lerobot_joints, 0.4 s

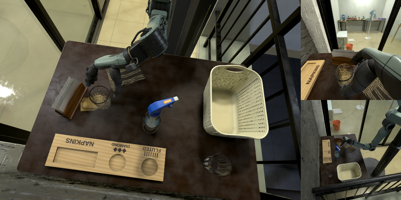R joints -52 8 114 -47 -99 104, 516 296 826, 48 31 -82, 54 -84 0, 97, tips 20 -1 148, 27 114 150, 5 115 150, -16 116 145. Torso joints 538. Base. Camera 519 597 1401, -22 -29 -93, -87 49 6
{"j1.pos": -52.5, "j2.pos": 7.8, "j3.pos": 114.1, "j4.pos": -46.8, "j5.pos": -98.7, "j6.pos": 104.0, "grip.pos": 84, "thumb_x.pos": 19.8, "thumb_y.pos": -1.3, "thumb_z.pos": 148.4, "index_x.pos": 27.1, "index_y.pos": 114.4, "index_z.pos": 150.2, "middle_x.pos": 5.3, "middle_y.pos": 114.6, "middle_z.pos": 149.8, "ring_x.pos": -16.1, "ring_y.pos": 115.7, "ring_z.pos": 145.4, "t1.pos": 537.6, "forward.pos": 0.0, "left.pos": 0.0, "turn_left.pos": 0.0}

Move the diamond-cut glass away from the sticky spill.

{"j1.pos": -51.5, "j2.pos": 8.9, "j3.pos": 106.8, "j4.pos": -45.9, "j5.pos": -93.7, "j6.pos": 108.0, "grip.pos": 58, "thumb_x.pos": 19.9, "thumb_y.pos": 15.8, "thumb_z.pos": 148.4, "index_x.pos": 27.1, "index_y.pos": 98.2, "index_z.pos": 150.2, "middle_x.pos": 5.3, "middle_y.pos": 98.4, "middle_z.pos": 149.8, "ring_x.pos": -16.1, "ring_y.pos": 99.4, "ring_z.pos": 145.3, "t1.pos": 537.7, "forward.pos": 0.0, "left.pos": 0.0, "turn_left.pos": 0.0}
